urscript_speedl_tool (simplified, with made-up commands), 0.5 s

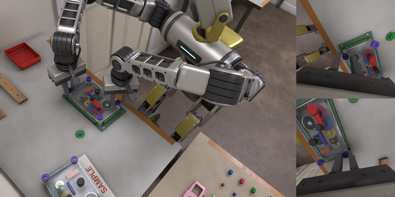R -158 680 527, 0 100 0, -73 0 -68, 18. L 17 681 497, 0 100 0, -97 0 -22, 29. Base. Camera 737, 15 78 60, 98 -18 0

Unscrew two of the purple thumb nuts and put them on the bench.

right: speedl(in_tool([0.000, 0.000, -0.001, 0.00, 0.00, 0.33]), a=5)
right: rq_move(177)
left: speedl(in_tool([0.000, 0.000, -0.001, -0.01, 0.01, 0.33]), a=5)
left: rq_move(196)
set_base([0.000, 0.000, 0.000])
